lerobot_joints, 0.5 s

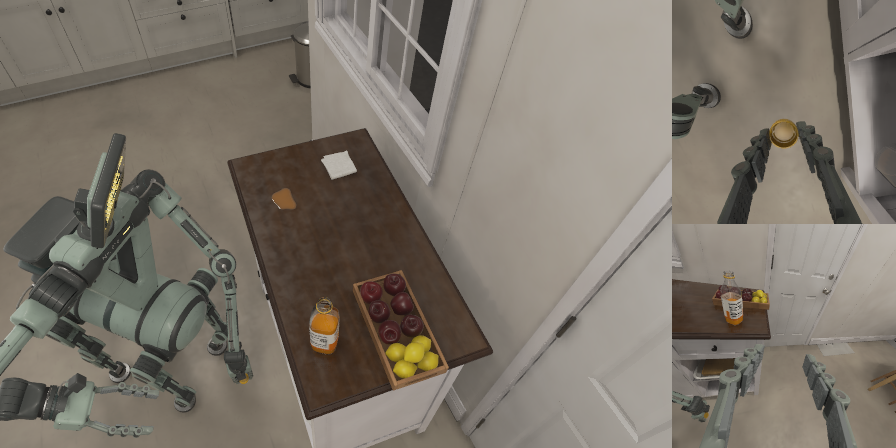R joints 149 85 -107 101 -71 68 -3, 552 -396 1173, 80 37 -47, 42 -91 0, 60. L joints 49 -5 -120 42 76 -48 16, 444 -25 302, -4 4 -100, 74 67 0, 39. Torso joints 268. Camera 1017 -536 2226, -22 56 -80, 93 37 1
{"right_j1.pos": 149.1, "right_j2.pos": 84.9, "right_j3.pos": -107.0, "right_j4.pos": 101.2, "right_j5.pos": -70.9, "right_j6.pos": 67.9, "right_j7.pos": -3.4, "right_grip.pos": 51, "left_j1.pos": 49.1, "left_j2.pos": -4.6, "left_j3.pos": -120.2, "left_j4.pos": 42.1, "left_j5.pos": 75.6, "left_j6.pos": -47.8, "left_j7.pos": 15.8, "left_grip.pos": 34, "t1.pos": 268.3}

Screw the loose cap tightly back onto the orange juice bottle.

{"right_j1.pos": 149.1, "right_j2.pos": 84.9, "right_j3.pos": -107.0, "right_j4.pos": 101.2, "right_j5.pos": -70.9, "right_j6.pos": 67.9, "right_j7.pos": -3.5, "right_grip.pos": 51, "left_j1.pos": 59.5, "left_j2.pos": -10.2, "left_j3.pos": -116.7, "left_j4.pos": 48.1, "left_j5.pos": 78.2, "left_j6.pos": -54.9, "left_j7.pos": 21.2, "left_grip.pos": 22, "t1.pos": 268.6}
